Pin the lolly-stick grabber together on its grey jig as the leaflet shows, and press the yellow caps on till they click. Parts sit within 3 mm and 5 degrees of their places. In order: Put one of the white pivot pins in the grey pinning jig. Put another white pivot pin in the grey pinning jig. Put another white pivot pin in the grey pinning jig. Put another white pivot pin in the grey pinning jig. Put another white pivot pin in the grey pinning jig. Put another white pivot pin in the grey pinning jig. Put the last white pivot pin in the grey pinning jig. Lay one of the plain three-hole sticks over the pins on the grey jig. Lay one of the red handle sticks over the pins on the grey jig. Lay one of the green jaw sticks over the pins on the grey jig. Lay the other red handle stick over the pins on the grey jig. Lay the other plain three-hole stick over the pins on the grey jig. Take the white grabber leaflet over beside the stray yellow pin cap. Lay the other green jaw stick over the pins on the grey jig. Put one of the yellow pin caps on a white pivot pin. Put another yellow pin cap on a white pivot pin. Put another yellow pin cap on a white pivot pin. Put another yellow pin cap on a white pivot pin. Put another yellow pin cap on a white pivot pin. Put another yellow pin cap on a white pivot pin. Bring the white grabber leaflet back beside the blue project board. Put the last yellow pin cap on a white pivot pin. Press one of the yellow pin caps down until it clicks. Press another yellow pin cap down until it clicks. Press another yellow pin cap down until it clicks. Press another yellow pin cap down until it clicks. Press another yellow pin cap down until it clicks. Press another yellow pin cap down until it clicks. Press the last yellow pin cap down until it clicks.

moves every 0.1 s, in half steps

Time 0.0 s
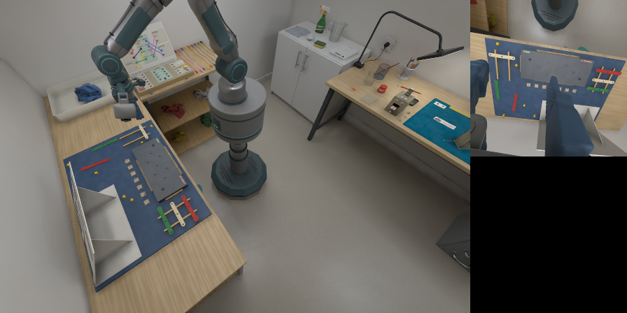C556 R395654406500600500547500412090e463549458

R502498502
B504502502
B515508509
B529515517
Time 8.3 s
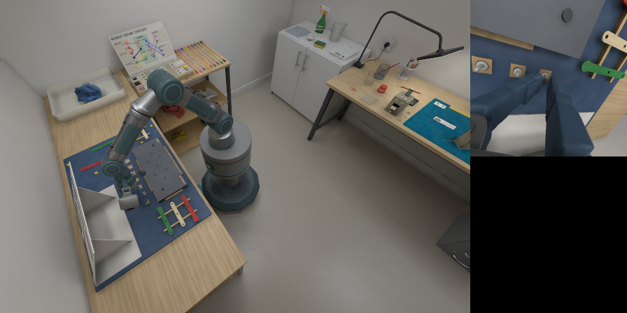C556 R387729337518595476556470423013e434618410

R503520495
R502518500
R500514502
R502508502
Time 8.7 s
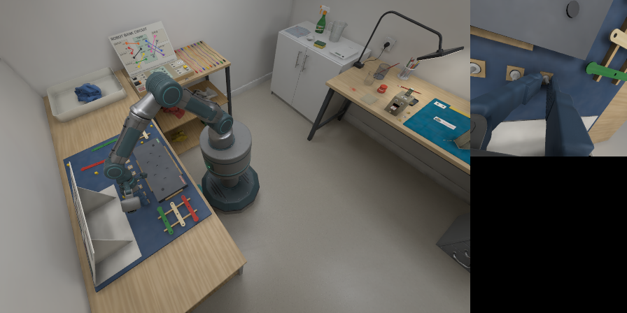C556 R388733336518595476556470423013e433619408

R502504502
hold
R502502502500500500487
hold
hold
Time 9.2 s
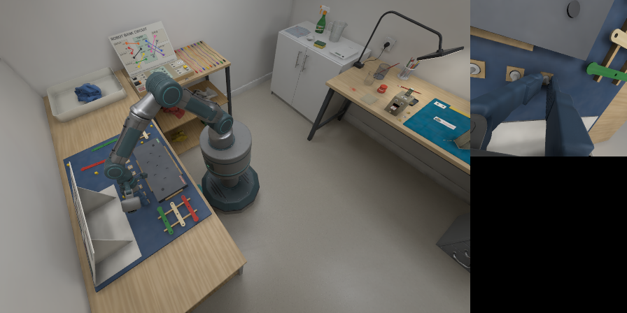C556 R388733336518595475556470423006e433619408

hold
hold
hold
R500492502
R503480504
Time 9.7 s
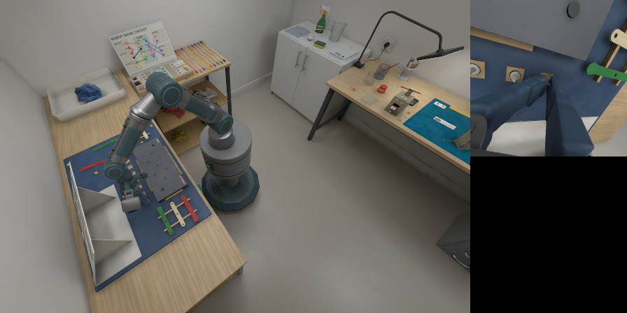C556 R388733336518595476556470423004e433619408

R513462518
R524452539
R537458561
R547472576
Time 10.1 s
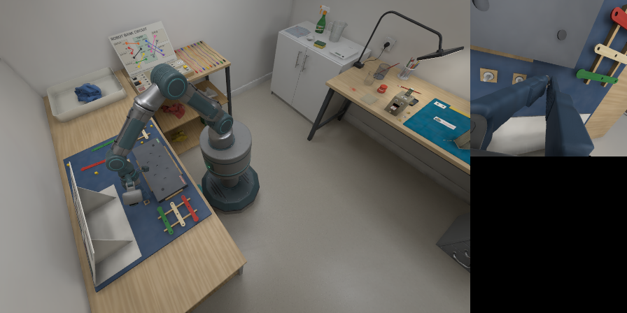C556 R391726341517595475556470423004e439613415

R550484582
R547488578
R542492569
R537494559
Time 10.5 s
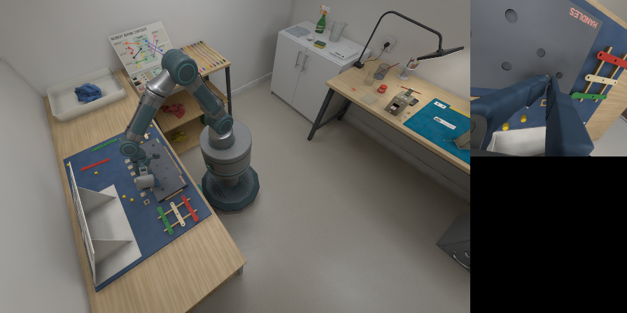C556 R401723359517595475556469423004e449607426

R529500546
R523504535
R515506522
R508506513
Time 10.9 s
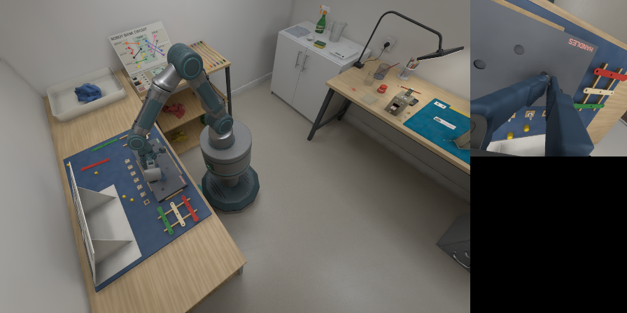C556 R406724366518595475556470423004e453605430

hold
hold
hold
hold
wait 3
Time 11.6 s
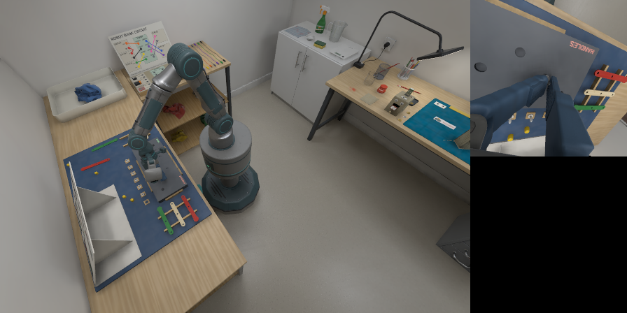C556 R406725366518595476556470423004e453605430

R502504500
R500510500
R500512500
R500510500
